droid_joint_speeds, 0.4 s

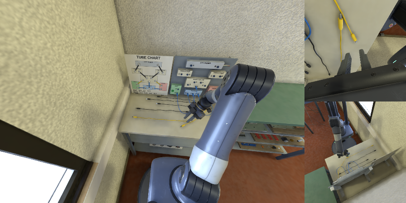R joints 19 44 91 23 69 -148, 435 -46 847, -22 45 -86, -90 -43 0, 24. Torso joints 463. Camera 19 162 1486, 66 7 -75, 11 -99 0

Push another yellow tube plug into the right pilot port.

[-0.05, 0.06, 0.03, -0.06, -0.05, -0.11, 0.78, 0.000]
